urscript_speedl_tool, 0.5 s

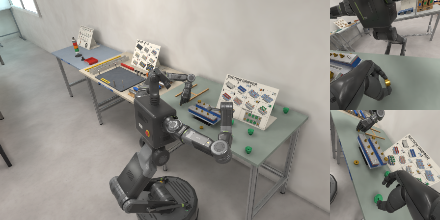R 274 1063 1376, 0 100 0, 22 0 97, 47, tips 15 16 125, 24 77 126, 6 77 126, -10 40 66, -21 39 59. L 9 1182 1852, -34 94 6, 17 -1 99, 13, tips 15 -27 124, 15 -63 125, 7 -45 63, -10 -43 56, -22 -42 51. Base. Camera 2066, -6 55 83, 99 11 0

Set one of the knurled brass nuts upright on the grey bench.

speedl(in_tool([0.000, 0.000, 0.000, 0.00, 0.00, 0.00]), a=5) # right
rq_move(131) # right
set_thumb([0.000, 0.000, 0.000]) # right
set_index([0.000, 0.000, 0.000]) # right
set_middle([0.000, 0.000, 0.000]) # right
set_ring([0.000, 0.000, 0.000]) # right
set_little([0.000, 0.000, 0.000]) # right
speedl(in_tool([0.006, -0.001, -0.002, 0.00, -0.71, 0.00]), a=5) # left
rq_move(255) # left
set_thumb([0.000, 0.000, 0.000]) # left
set_index([0.000, 0.000, 0.000]) # left
set_middle([0.000, 0.000, 0.000]) # left
set_ring([0.000, 0.000, 0.000]) # left
set_little([0.000, 0.000, 0.000]) # left
set_base([0.000, 0.000, 0.000])
